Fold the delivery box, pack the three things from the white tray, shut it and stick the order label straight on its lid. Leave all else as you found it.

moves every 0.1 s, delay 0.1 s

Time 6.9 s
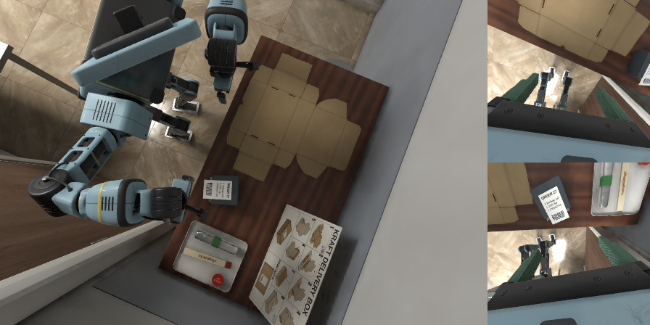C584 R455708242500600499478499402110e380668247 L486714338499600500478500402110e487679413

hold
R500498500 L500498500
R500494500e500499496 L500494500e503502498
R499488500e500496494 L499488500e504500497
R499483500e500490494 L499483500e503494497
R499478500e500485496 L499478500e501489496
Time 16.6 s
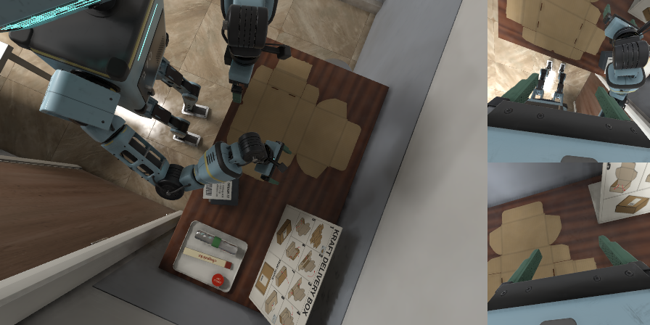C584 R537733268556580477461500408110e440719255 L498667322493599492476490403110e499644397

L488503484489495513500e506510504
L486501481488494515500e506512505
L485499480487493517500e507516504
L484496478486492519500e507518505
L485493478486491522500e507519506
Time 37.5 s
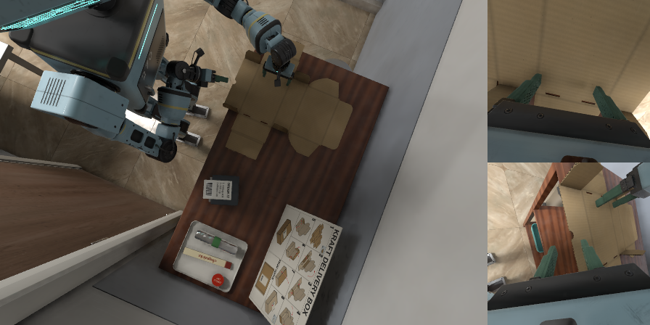C584 R480774367576564510564428473046e419750288 L536777369498600495408500539100e486732429

R530516487497500493500 L500512500500500500500
R527508488499500497500 L500508500
R521503491
R516500493
R511496495
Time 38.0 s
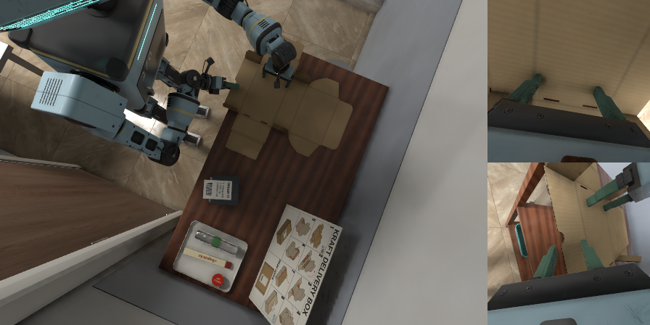C584 R493779361580559509559423475046e424747284 L536779369498600496408500539100e485732429

R507492497
R505486498
R506481498
R510477496
R514476495501500501500e514492496
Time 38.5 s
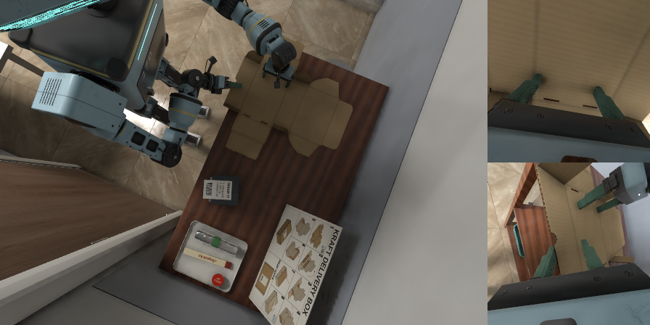C584 R495772360579560509560424475047e426746283 L536779369498600496408500539100e486732428

R518481493504501509500e519488495
R521488492508501519500
R522494492511500526500
R521499493512500527500
R514499496508500517500
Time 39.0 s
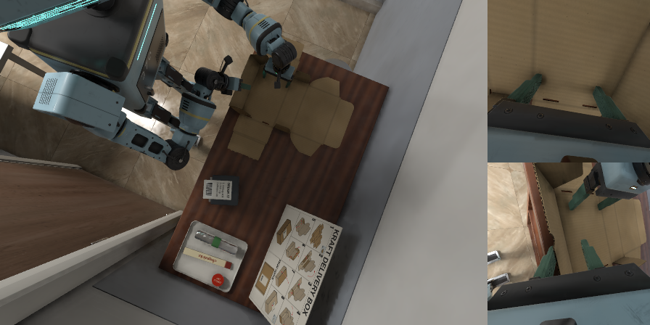C584 R504766357554582519582454466047e437739281 L536779369498600496408500539099e486731428

hold
hold
R502500499500501500500
R502500499501501501460
R500502500503500507460
R499503501505500513460
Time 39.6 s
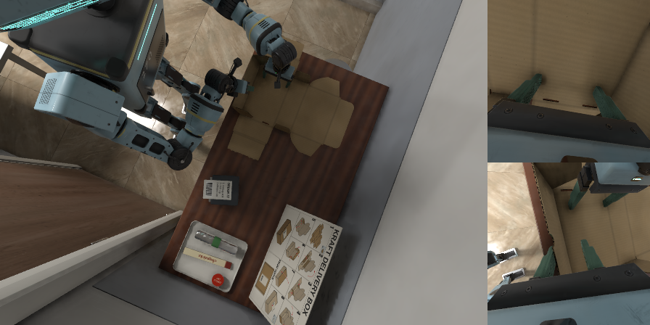C584 R505766356548585522585461464034e438738282 L536779369498600496408500539099e486731428

R499503500506501516500
R500503500506501516500
R502503499506500515500
R501503500507500515500 L499505501
R500504500506501513500 L500491500
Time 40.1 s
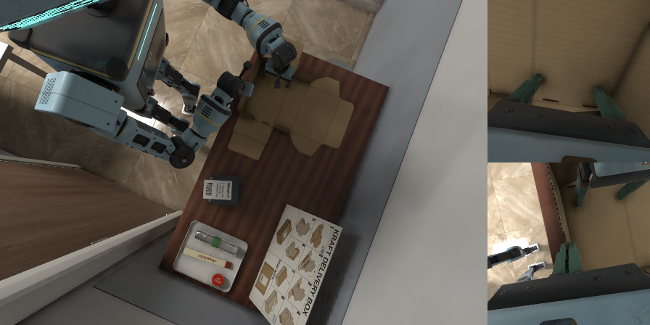C584 R505767356525592532592488462003e442736284 L536779369498600496408500539099e486731428

R498504501504501509500 L501473500499500499500
R497505501 L504452500498500498500
R497506501 L505446501499500498500e517481507
L508460501499500498500e518477509
R498506502 L515478503499500498500e515479509
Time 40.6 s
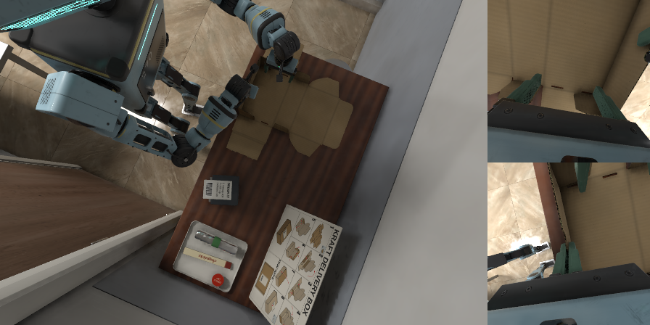C584 R505766356517592535592497461003e443736284 L538759369501600494408503539100e492724431

R498506503 L528490505499499497500e513482502
R499506504 L540496507499500497500
R499506505 L549498508498500497500
R499506505 L550499508498500497500
R499506504 L535499506499500497500
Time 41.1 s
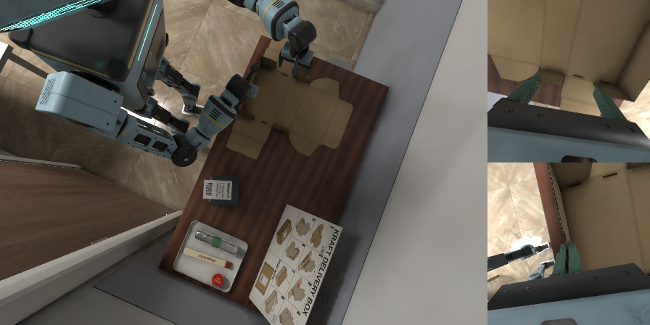C584 R506766357517592535592498461003e444736285 L557755373506599491408508539100e499714428

L518500504
R499506502 L506501501
L502501500
hold
hold
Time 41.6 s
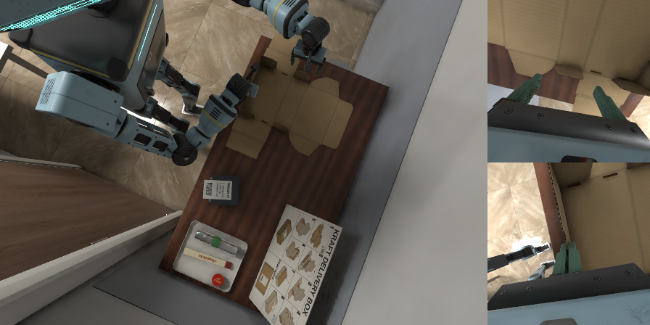C584 R506766358517592536592498461003e444735286 L564755374508599491408511539100e500711427

hold
hold
L501501501
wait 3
L502525497
L504547494
L502547495
L501529497
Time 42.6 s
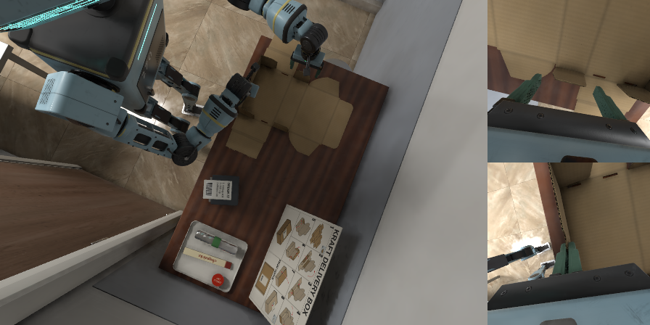C584 R506766358517592536592498461003e444736286 L565768372507599491408510539100e498715423

L496514500500500500500
L491504503500500501500
L490497505501500502500
L489493504501500503500
L489488504501500503500
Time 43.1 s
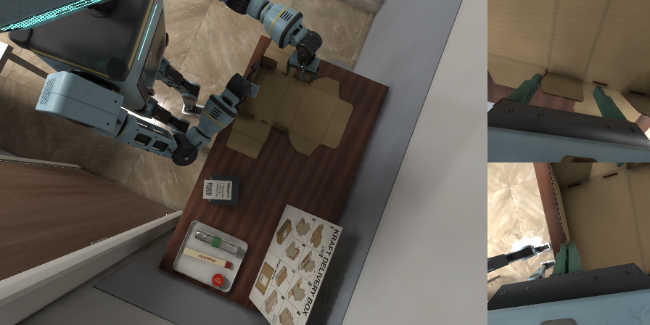C584 R506766358517592536592498461003e444735286 L561771373506600492408508539100e497717425

L488485506502500503500
L486483506501500503500
L484485506501500504500
L482488507501500504500
L481490508502500504500
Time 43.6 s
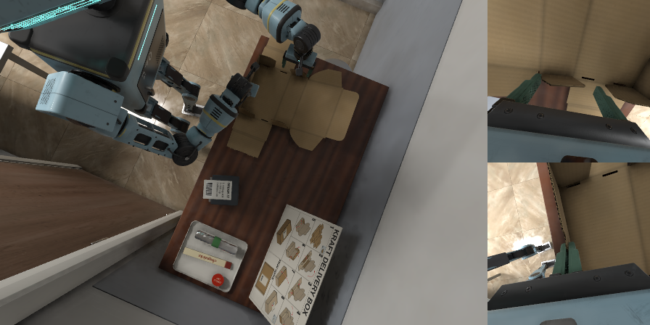C584 R505766358515592536593499463003e444735286 L554763376501600494408503539101e496718431

L480493509502500505500
L479497509
L479501509502500504500
L480504508502501504500e497502513
L487506506
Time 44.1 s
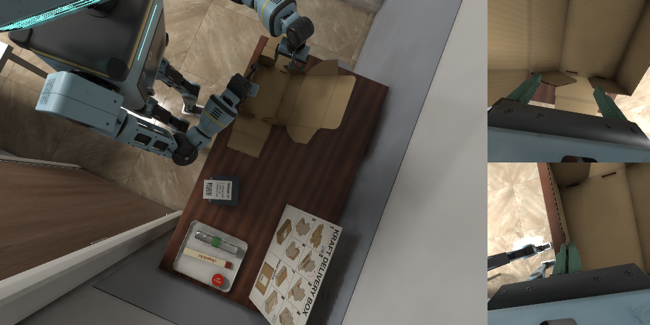C584 R505766358515592537593500463003e444735286 L545758380499600495408500538101e494720438

L493507504501500504500
hold
hold
L497506504502499504494
L496505507e502497506
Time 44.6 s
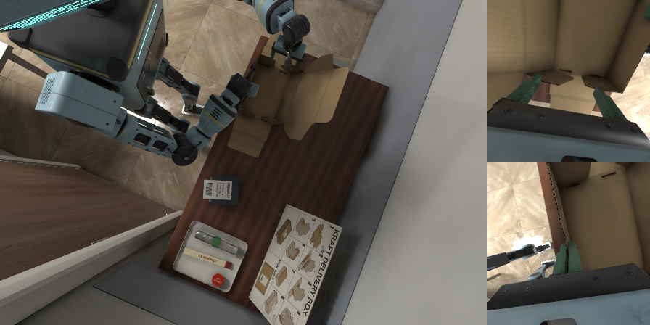C584 R505766358515592537593499463003e444735286 L543758381498600495408500539098e494720440

L495504508501499503494e501495510
L494504507e500497510
L493504505501499502495e498499507
L492504505
L490506505500499501500
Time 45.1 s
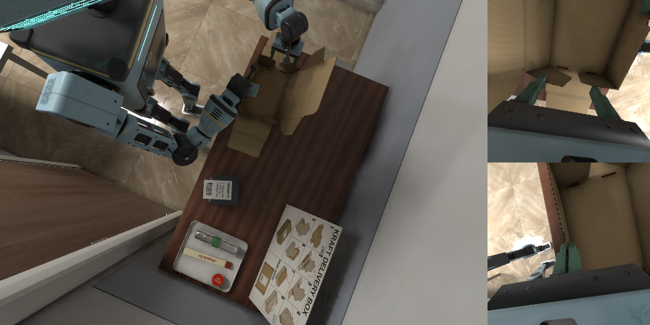C584 R505766358515592537593500463003e444735286 L540758384497600496407499537085e494719445

L488509505500500500500
L487511506500500500500
L489512505500500500500
L493512502
L496511499
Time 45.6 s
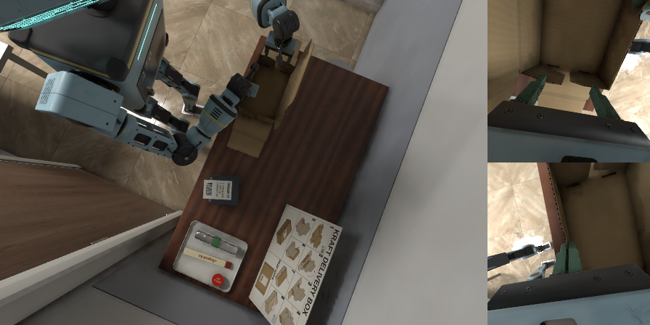C584 R505766358515592537593499463003e444735286 L535760386500600495407502537084e490721450

L496512496
L495513495
L496514495
hold
hold
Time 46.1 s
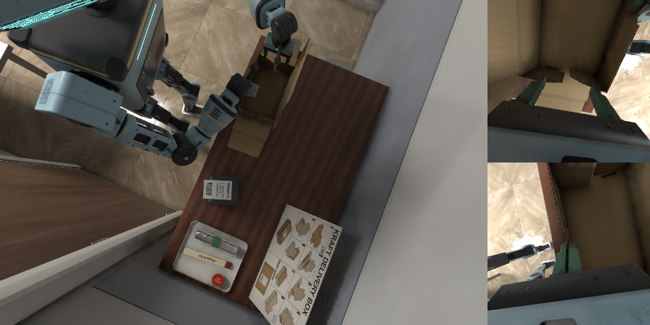C584 R505766358515592536593499463003e444735286 L534761384499600495407501537084e490721448

hold
R501506500500502501510
hold
R502505500
hold
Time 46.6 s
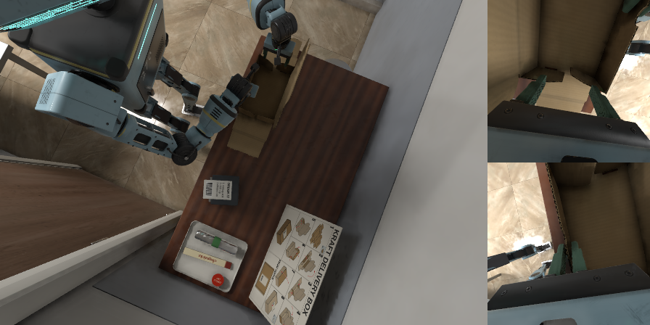C584 R505768358515592536593500462013e444736286 L534761384499600495407501537084e490722448

R500494499499500499500
R498484498498499497500
R497476496498498496500
R496473494497498496500
R495479487496501496500
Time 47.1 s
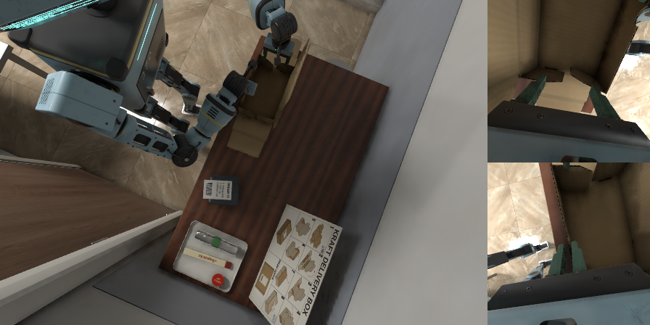C584 R503759356519592533593493464013e445734284 L534761384499600495407501537084e490722448

R495490479496506497500
R494499467497513499500
R493502455497521501500
R492502445498527502500
R491502438499531502500
